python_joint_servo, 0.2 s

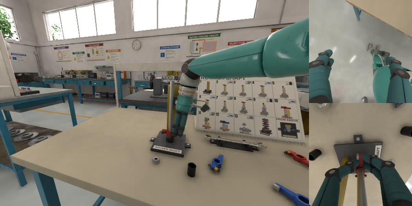R joints 87 17 -63 31 83 -80 -138, 616 -47 58, -1 16 -99, -98 22 4, 5, tips 0 -11 145, 12 10 146, -12 12 146. L joints 91 115 -54 126 -58 102 -42, 272 381 343, 0 1 -100, 16 -99 -1, 126, tips 0 75 145, 12 -74 147, -12 -74 147. Torso joints 479. Base. Head 5 15. Camera 202 8 282, 96 8 -26, 9 -100 0
right.servo_j([1.517, 0.289, -1.099, 0.547, 1.453, -1.401, -2.402])
right.gripper.move(0.005)
right.move_thumb(0.000, -0.011, 0.145)
right.move_index(0.012, 0.010, 0.146)
right.move_middle(-0.012, 0.012, 0.146)
left.servo_j([1.582, 2.005, -0.945, 2.200, -1.016, 1.775, -0.733])
left.gripper.move(0.126)
left.move_thumb(0.000, 0.075, 0.145)
left.move_index(0.012, -0.074, 0.147)
left.move_middle(-0.012, -0.074, 0.147)
torso.move(0.479)
base.move(0.000, 0.000, 0.000)
head.move(0.086, 0.260)

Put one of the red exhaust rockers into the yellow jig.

right.servo_j([1.516, 0.267, -1.097, 0.501, 1.454, -1.394, -2.440])
right.gripper.move(0.000)
right.move_thumb(0.000, 0.016, 0.129)
right.move_index(0.012, -0.011, 0.135)
right.move_middle(-0.012, -0.013, 0.134)
